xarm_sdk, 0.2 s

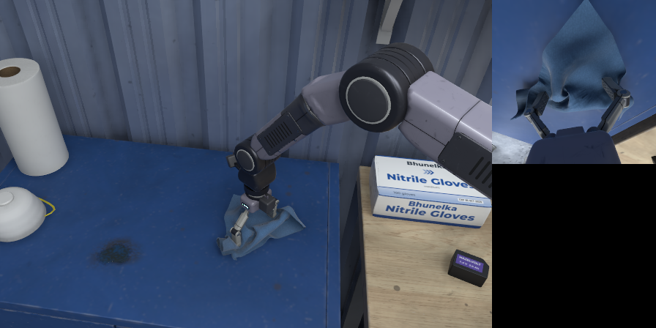R 537 87 4, 1 0 -100, 17 -99 0, 89. Camera 99 439 680, 59 -45 -67, -59 -80 1
arm.set_servo_cartesian([537.1, 86.9, 4.1, -179.9, -0.3, 9.6])
arm.set_gripper_position(821)

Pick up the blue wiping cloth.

arm.set_servo_cartesian([536.5, 86.0, 6.1, -180.3, 0.0, 9.6])
arm.set_gripper_position(733)
